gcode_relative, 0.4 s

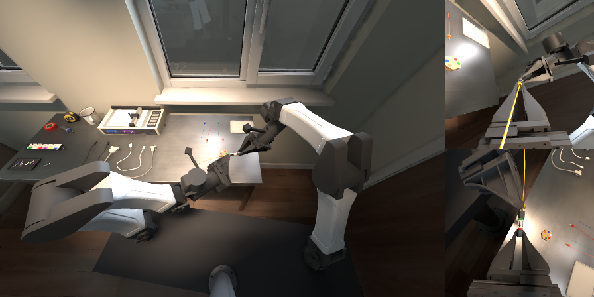R 374 -16 210, -27 51 -82, 88 48 1, 12. L 340 37 218, 73 -66 -18, -15 -40 90, 8. Camera 26 10 716, 58 8 -81, 14 -99 0

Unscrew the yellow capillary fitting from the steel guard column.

T1 G91 G1 X0.5 Y0.4 Z-2.4 A1.1 B-1.9 C-0.6 S2.5
T2 G91 G1 X0.6 Y0.4 Z-1.6 A-3.5 B7.3 C2.2 S0.0
